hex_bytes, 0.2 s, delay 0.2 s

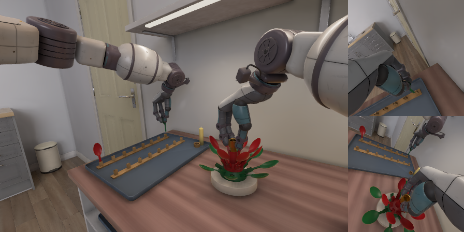R 159 189 453, 0 100 0, -34 0 94, 17, tips 21 39 153, 34 77 154, 8 76 154. L -69 214 870, 2 100 -1, 75 -2 -66, 0, tips 21 -50 152, 33 -63 154, 7 -63 153. Base. Camera 323, -2 23 97, 100 7 0

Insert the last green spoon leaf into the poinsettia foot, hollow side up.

80F8067C77EE7FDA30FBC7FD7E280D80080680D800800800740A357C665A7CC8B8FFF800800800800800800800800800800800800
